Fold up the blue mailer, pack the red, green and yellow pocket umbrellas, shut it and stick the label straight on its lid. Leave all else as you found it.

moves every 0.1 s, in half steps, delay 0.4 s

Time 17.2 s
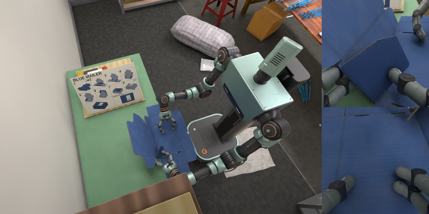C564 R517812356517572433404498474055t500462646i512536646m488533646e580785421 L502808311446538575583515553039t500527645i512467647m488475646e606777298

Rm500519502 L528510504476520527500i500504499
Rm500519502 L518522504472518524500i500501500
Rm500520502 L507530507473514519500t500495500i500504500m500504500
Rm500520502 L503530508479510509500t500487498i500511499m500509499
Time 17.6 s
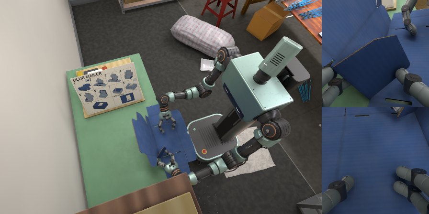C564 R517812356517572432404498474055t500462646i512536646m488533646e580785421 L506809311447537576585528545060t500538646i512457647m488464647e609778298

L499534504483506504500t500482497i500517499m500515498
L496532501t500488498
Lt500499501i500513500m500510499
L502520502t500508502i500508500m500505499
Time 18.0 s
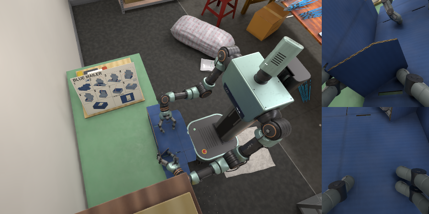C564 R517812356517572433404498474057t500462646i512536646m488536646e580785421 L510811312449541576583547530061t500535645i512453647m488462647e611780299

Lt500511503i500505500m500502500
L504520503t500514503i500503500m500501500
L504522503i500502500m500499500
R498524500m500519502 L504524503t500515503i500502500
